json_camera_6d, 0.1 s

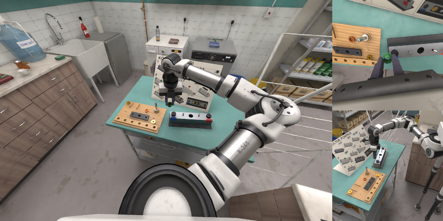R 20 -42 614, 0 66 75, 100 -5 5, 23. Camera 1455, 0 -66 -75
{"arm": {"position": [0.020, -0.042, 0.614], "rotation": [-0.069, -0.750, 0.658, 0.998, -0.049, 0.049], "gripper": 0.023}}

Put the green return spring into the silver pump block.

{"arm": {"position": [0.072, -0.040, 0.603], "rotation": [-0.068, -0.748, 0.660, 0.998, -0.049, 0.047], "gripper": 0.000}}
